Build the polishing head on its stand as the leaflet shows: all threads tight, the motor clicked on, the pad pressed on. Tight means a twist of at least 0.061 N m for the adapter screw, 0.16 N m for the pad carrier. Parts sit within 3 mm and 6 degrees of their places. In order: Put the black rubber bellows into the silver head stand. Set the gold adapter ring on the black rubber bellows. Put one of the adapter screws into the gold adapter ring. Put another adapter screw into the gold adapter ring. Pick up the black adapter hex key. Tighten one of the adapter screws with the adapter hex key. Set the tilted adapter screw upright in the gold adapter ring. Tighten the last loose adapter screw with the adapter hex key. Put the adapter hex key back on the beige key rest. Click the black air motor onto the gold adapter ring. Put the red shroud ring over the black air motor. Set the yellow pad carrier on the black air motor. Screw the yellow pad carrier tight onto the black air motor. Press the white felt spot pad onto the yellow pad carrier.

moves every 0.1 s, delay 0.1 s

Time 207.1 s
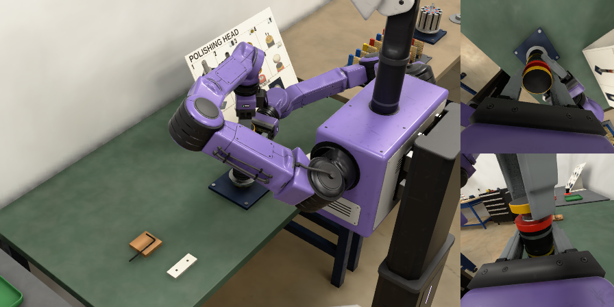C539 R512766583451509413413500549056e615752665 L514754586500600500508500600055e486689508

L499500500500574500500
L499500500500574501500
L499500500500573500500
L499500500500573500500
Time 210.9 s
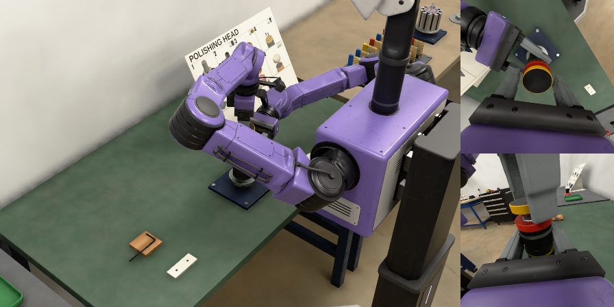C539 R512766583451508413413500549056e615752665 L514754586500600500503500400068e486688508

L500500500500426499500
L500500500500426499500
L500500500500426500500
L499500500500426500500
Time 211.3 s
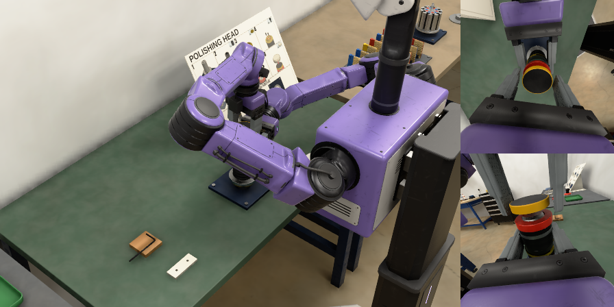C539 R512766583451508413413500549056e615752665 L514754586500600500585500447068e486688508

L499500500500426500500
L499500501500426500500
L500500501500426500500
L500500500500426500500
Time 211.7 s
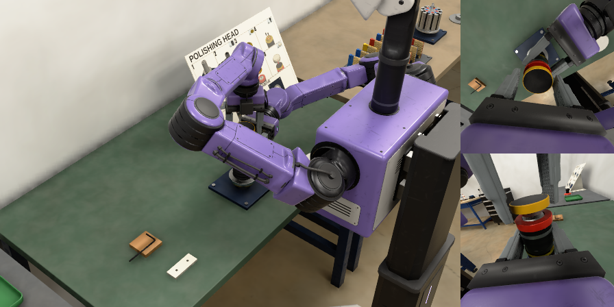C539 R512766583451508413413500549056e615752665 L514754586500600500598500520068e486688508

L500500500500426500500
L500501500500426500500
L500501500500426500500
L500500500500426500500
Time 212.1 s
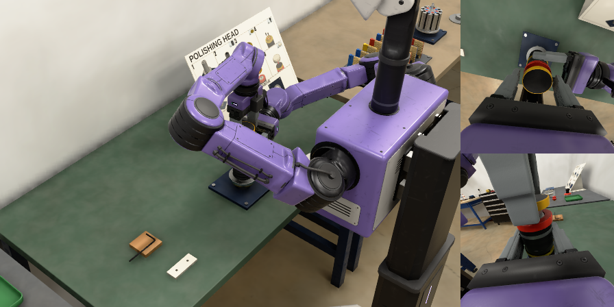C539 R512766583451508413413500549056e615752665 L514754586500600500538500592068e486688508

L499500500500426500500
L499500500500426500500
L499500500500426499500
L500500500500426499500
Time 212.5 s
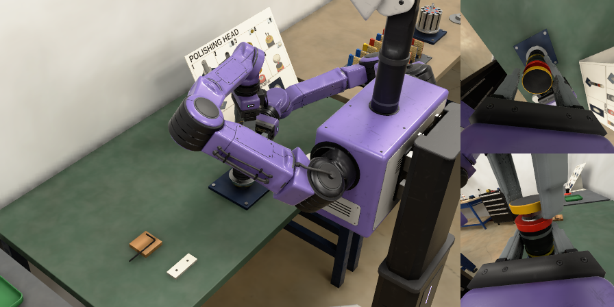C539 R512766583451508413413500549056e615752665 L514754586500600500464500593068e486689508

L500500500500431500500
L500500500500440500500
L500500500500457500483
L500500500500475500500
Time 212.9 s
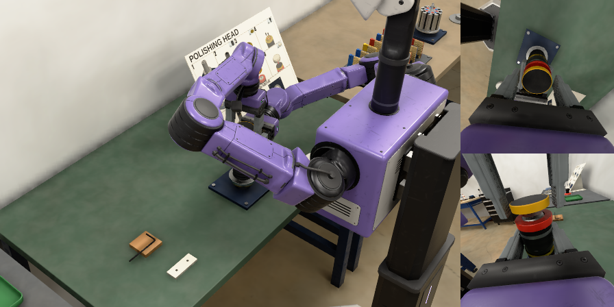C539 R512766583451508413413500549056e615752665 L514754586500600500405500530067e486689508

hold
hold
L499501501500508500495
L499501501500522500500
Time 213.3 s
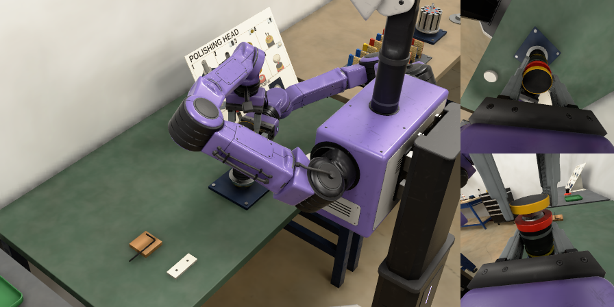C539 R512766583451508413413500549056e615753665 L514754586500600500401500516055e486689508

L499501501500540500500
L499501501500556500500
L499501500500567500500
L499501500500572500500
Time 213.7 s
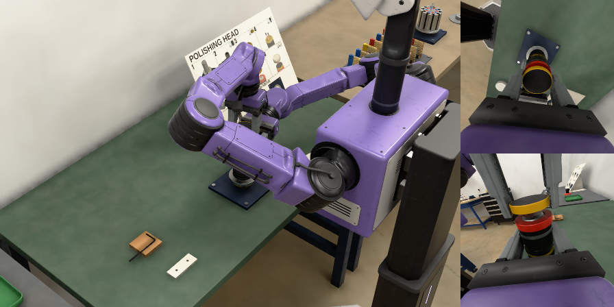C539 R512766584451508413413500549056e615753665 L514754586500600500420500560055e486689508

L499501500500574500500
L499501500500574500500
L499501500500574500500
L499501500500574500500
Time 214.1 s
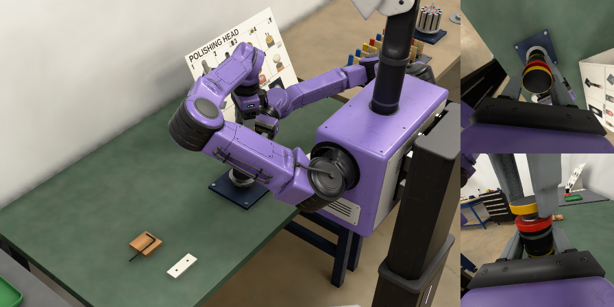C539 R512766583451508413413500549056e615753665 L514754586500600500483500599055e486689508

L499501500500574500500
L499501500500575500500
L499501500500575501500
L499501500500574501500
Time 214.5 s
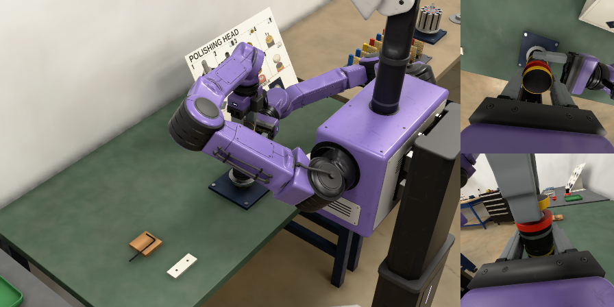C539 R512766583451508413413500549056e615752665 L514754586500600500564500576055e486688508

L499501500500574500500
L499501500500574500500
L499501500500574500500
L499501500500574500500
